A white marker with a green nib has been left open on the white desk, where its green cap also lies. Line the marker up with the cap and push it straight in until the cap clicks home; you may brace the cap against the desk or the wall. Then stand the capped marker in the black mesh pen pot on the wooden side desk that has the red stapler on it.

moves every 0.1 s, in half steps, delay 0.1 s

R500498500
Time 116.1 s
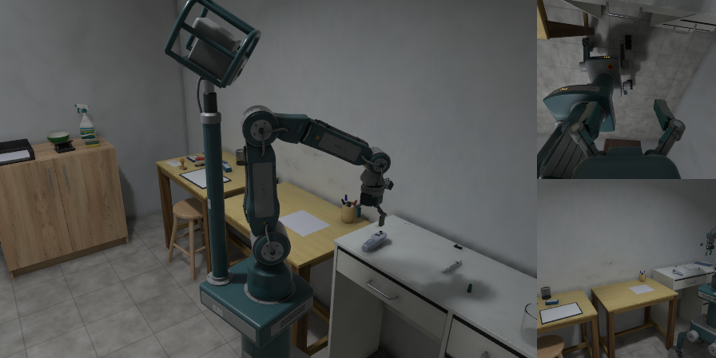C522 R579647528500600500572500430070

B498495498
B494484492
B489469484
B485456478
B483449475
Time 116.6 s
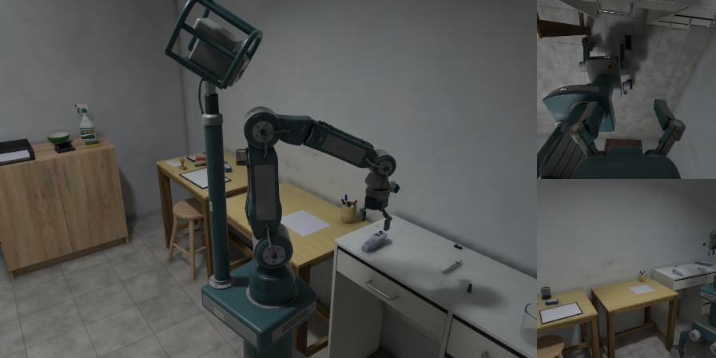C522 R584647514500600500568500427070

B482449475
B485457478
B489470484
B494487491
hold
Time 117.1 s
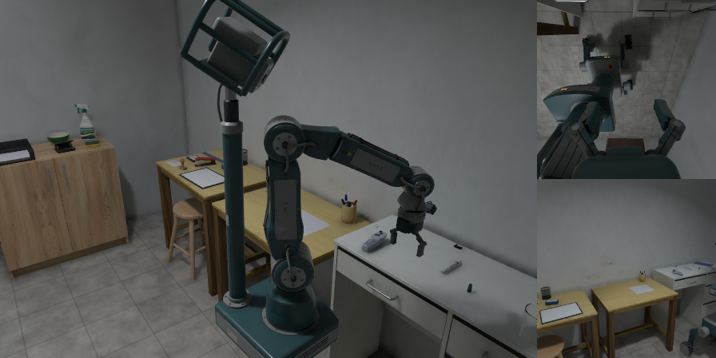C522 R595647486500600501563501422070

hold
hold
R501498496
hold
hold
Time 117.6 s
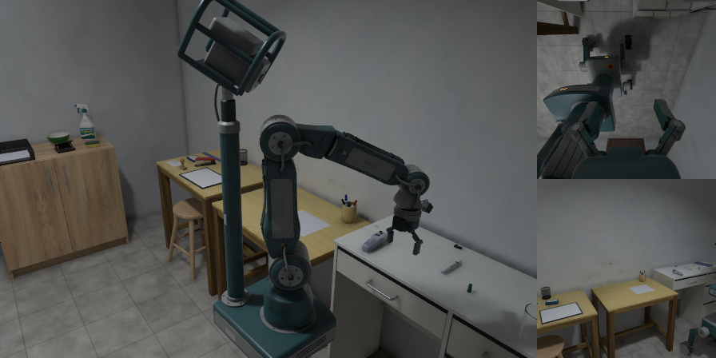C522 R593647488500600500563500422070

R500498498
hold
hold
R502498500500502500500 B500500500
R511502510506512499500
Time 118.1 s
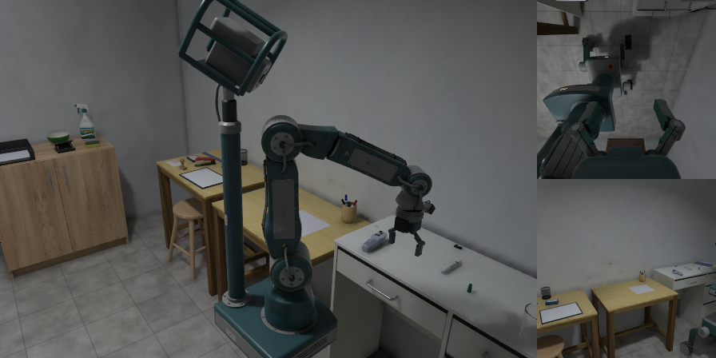C522 R593647488500600500563500422070

R525506522512526498500
R543512535519544497500
R559516548525558496500
R572520556531572499500
R577522561536580502500
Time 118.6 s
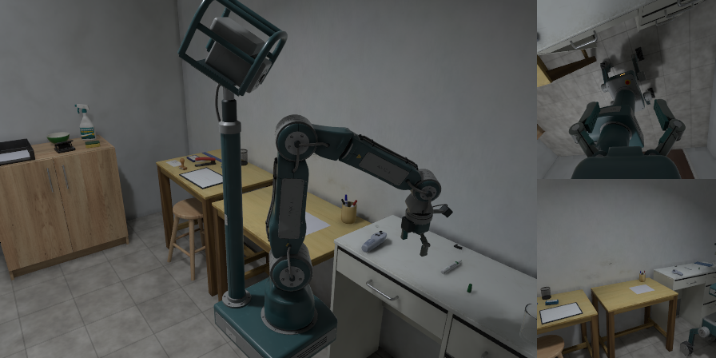C522 R609652500507598521515520403070

R580524558538584504500
R580524554538586506500
R579524549537584510500
R576524545536582514500
R574528540538582516500
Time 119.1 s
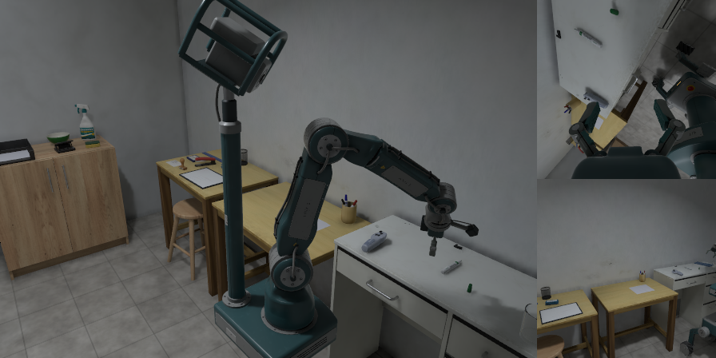C522 R628658513521589540448545427070

R573530534538582518500
R570532528537582520500
R567534525537582522500
R566538521539582525500
R560540516539580525489
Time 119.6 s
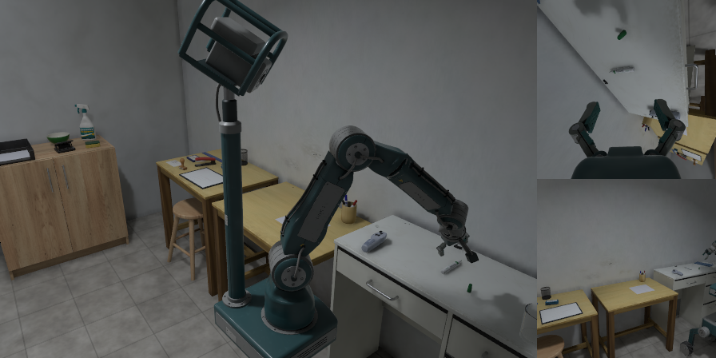C522 R648668521537580547409541502070

R559542510537580524500
R554546507537580524473
R546546503535574524500
R538542500531564521487
R529530499524548516500
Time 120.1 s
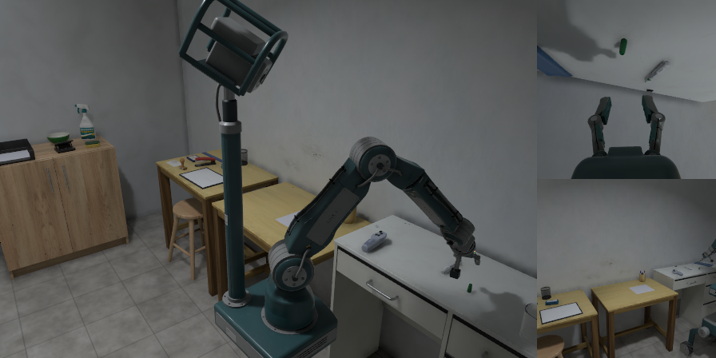C522 R662681523551576541429509570036

R518520499515534510500
R508506499508518503500
hold
R498496500500500500500
hold
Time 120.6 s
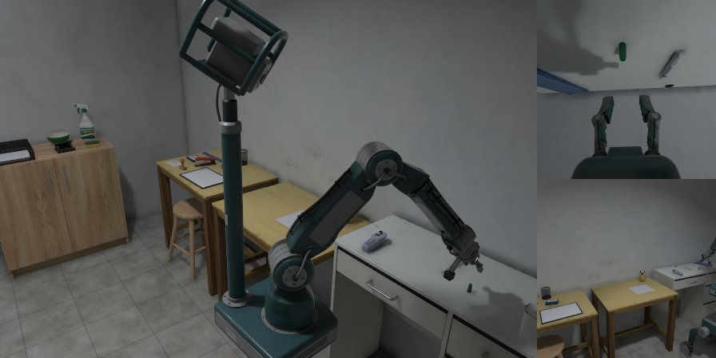C522 R665684523553575539441500581035

hold
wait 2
R498494500
R496492497
hold
hold
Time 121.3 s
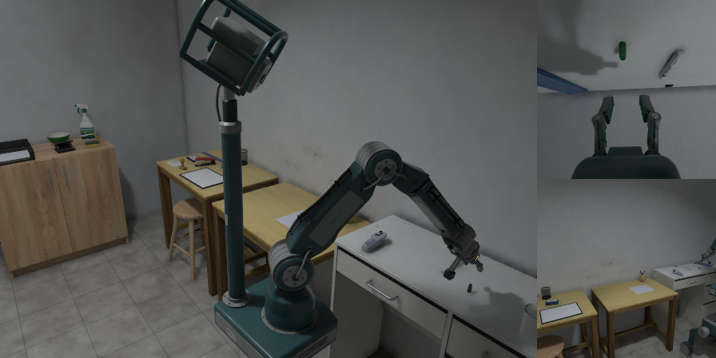C522 R665684523553576539441500581035

hold
R498510500500500502500
R498528500497500504497
R498546498495500505500
R499560496495500507493
R502566498495500507500
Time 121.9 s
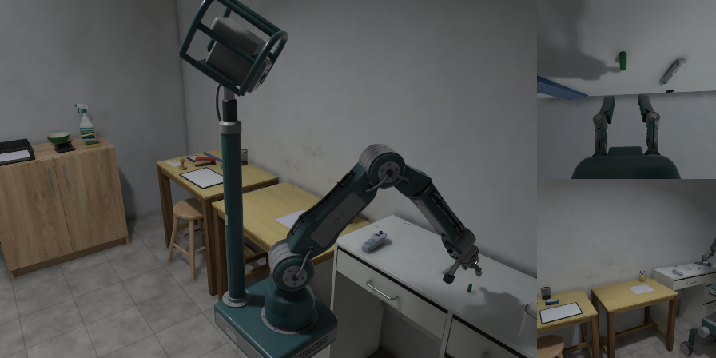C522 R665692523550578537441500581031

R508564503495500505496
R509548508
R509530508
R505512505
hold
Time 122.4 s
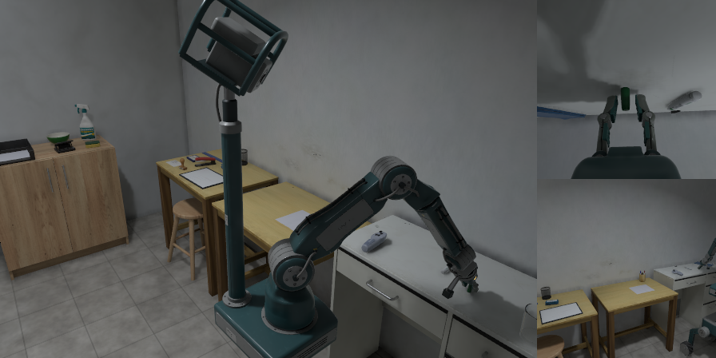C522 R667706524548581535441500581024

hold
R498496498500500500485
hold
R498496500
hold
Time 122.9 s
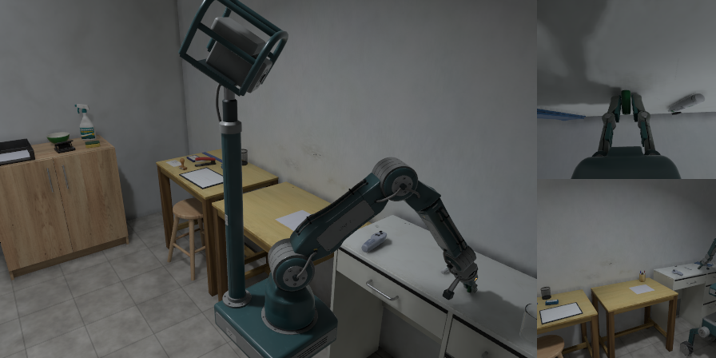C522 R667706524548581535441500581012

hold
R498496500500500500497
hold
hold
R500496502497500506500
R502494502492500511500
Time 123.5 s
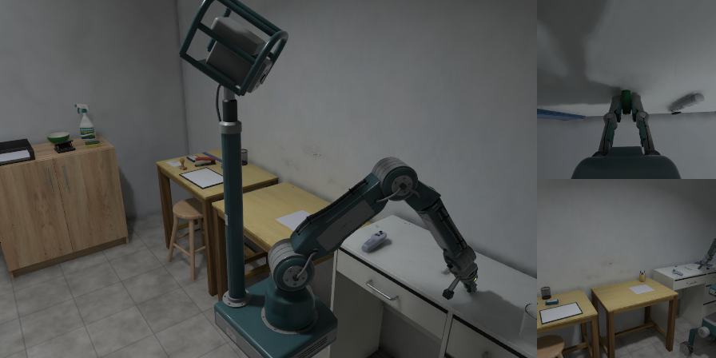C522 R667706524547581534441500581012

R502492502490500515500
R502492502487500518500
R502494502485500520500
R502494500485500520500
R502494500485500520500
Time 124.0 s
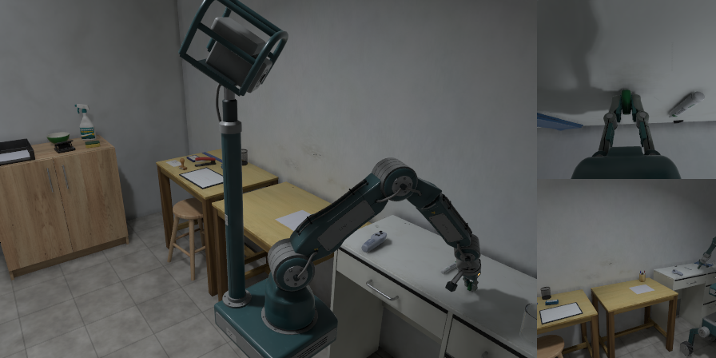C522 R668705525533591524441500581012

R504494503481500527500
R507496507471500540500
R509500508464500549500
R509502506464500545500
R508504503469500540500
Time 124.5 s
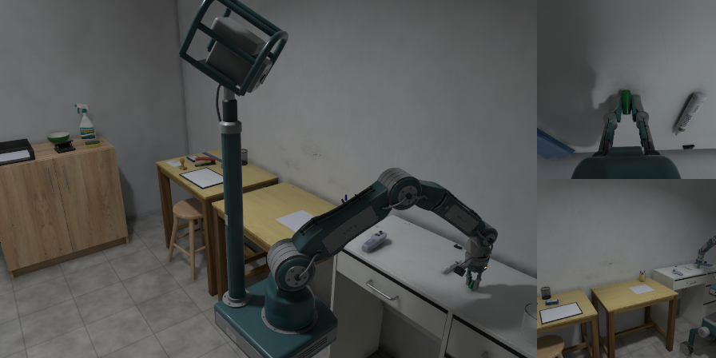C522 R670705526500600500441500581012

R504506503474500534500
R503506505479500527506
R501504504487500516500
R498500502497500508500
hold
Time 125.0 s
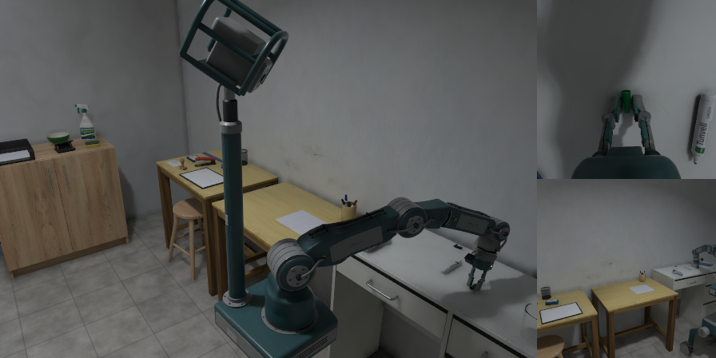C522 R672707527476595482441501581018

hold
R498496500500500500500
hold
hold
hold
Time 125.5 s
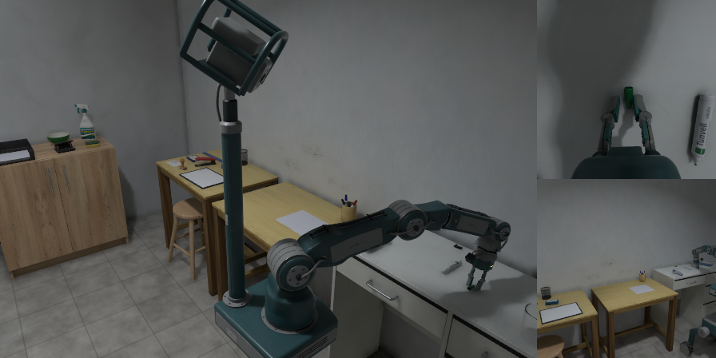C522 R672706527475595482441500581018

R498480500503500496511
R498464502506500491517
R494454513513500480500
R487456528523500471500
R481462543528498462500
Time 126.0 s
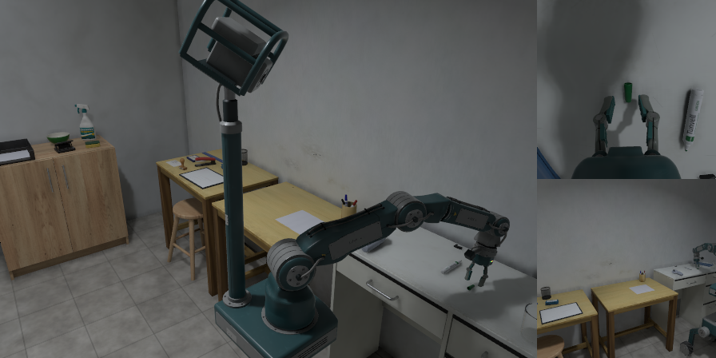C522 R671700530485598489441500581035

R475480557534498455500
R469492566539500450500
R469496566538500452500
R471494564536498453500
R477494553529498460500
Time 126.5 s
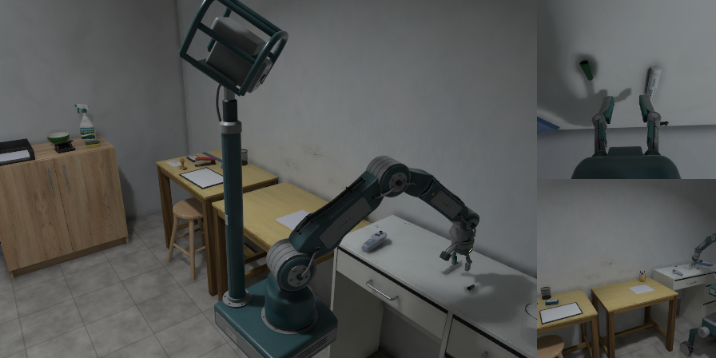C522 R665696546527594521440499580035

R484494536521500471500
R488496524515500480500
R494498513508500487500
hold
R498496500
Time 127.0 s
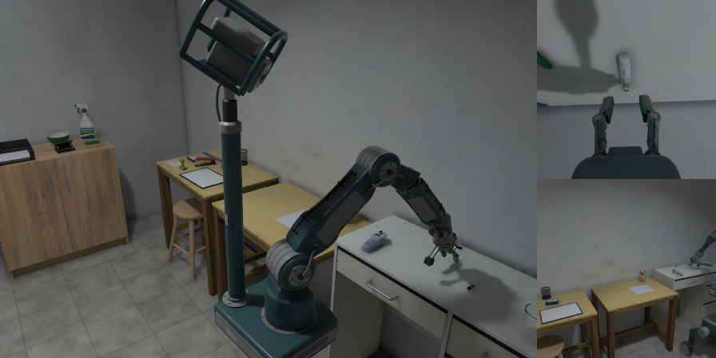C522 R661696554546582534440501580035

hold
R500498498
R502506500500502500500
R502518500500502500496
R504532503
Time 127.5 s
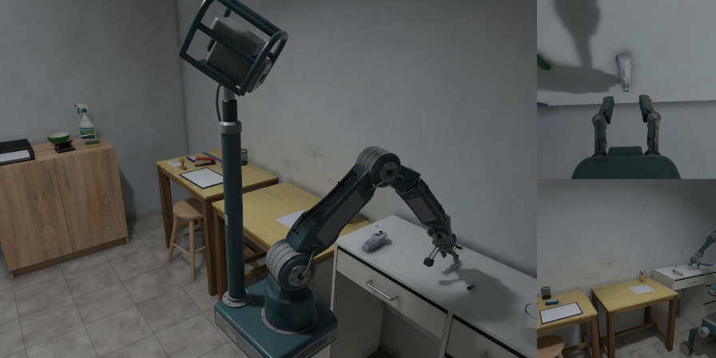C522 R662698554547582534441500581032

R506542503502502502496
R506536503
R506526503500500500500
R502512502
hold
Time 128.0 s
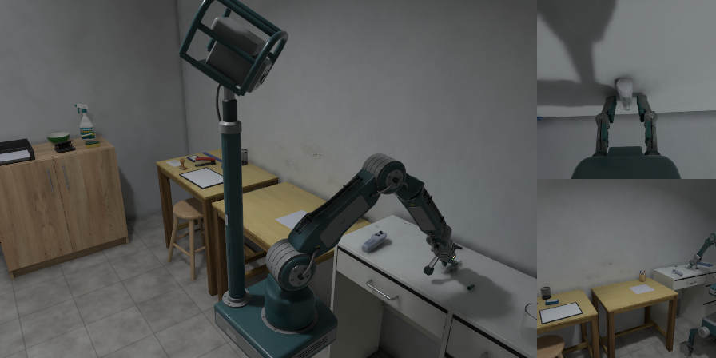C522 R664707555546582534441500581029

R498498498
R498498498500500500472
hold
hold
R498498500
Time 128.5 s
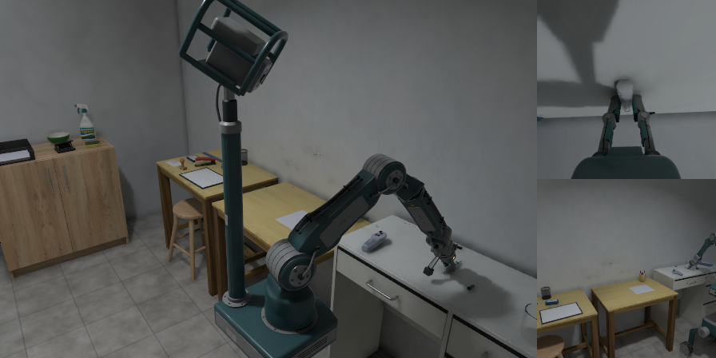C522 R664707555546582534441500581014

hold
hold
R497486495
R494472487
R489458470
R481456452
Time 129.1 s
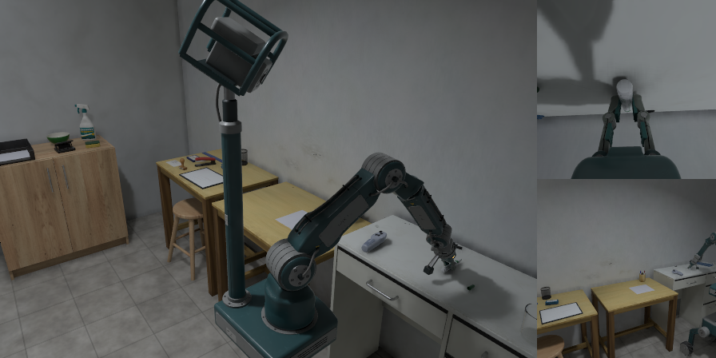C522 R663703553546582534441500581014

R473470431
R467488416500502500500
R464496407
R462498407
R462500407500502500500
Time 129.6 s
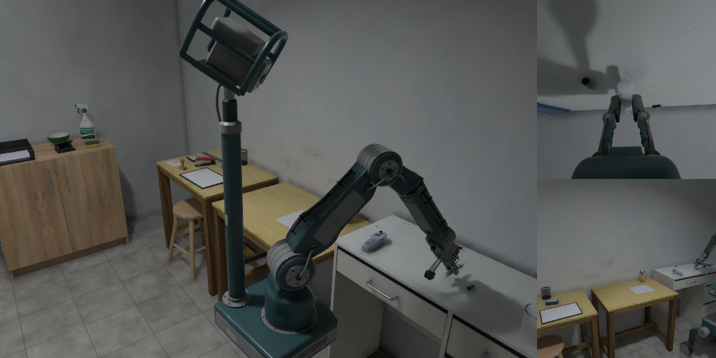C522 R655698532547582534442500582014

R466504411
R475516429
R486530449
R498534475
R503530494
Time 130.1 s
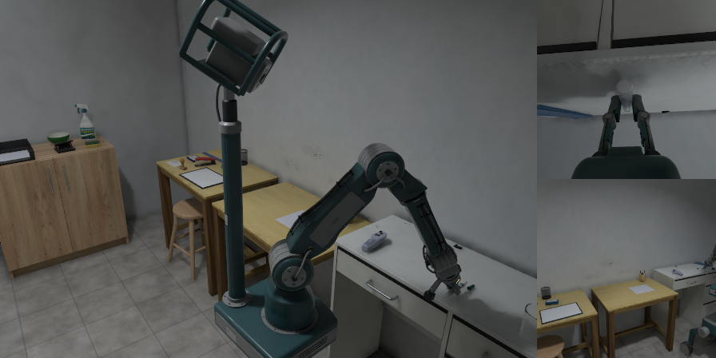C522 R649703513547582533443500582014

R504514503
R500502502
hold
hold
R508496503
